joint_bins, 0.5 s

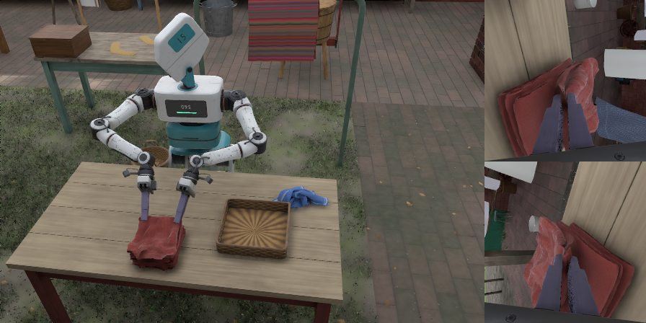R joints 89 28 -99 91 -146 56 164, 696 -83 896, 82 11 -56, -55 -13 -82, 9. L joints 78 26 -84 88 32 -57 -21, 699 58 896, 80 -19 -57, 57 -2 82, 8. Torso joints 277. Base. Camera 1871 478 2106, -79 -10 -60, -10 99 -3

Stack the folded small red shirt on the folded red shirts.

113 133 135 140 120 137 129 10 120 132 125 140 123 122 136 14 127 128 128 128
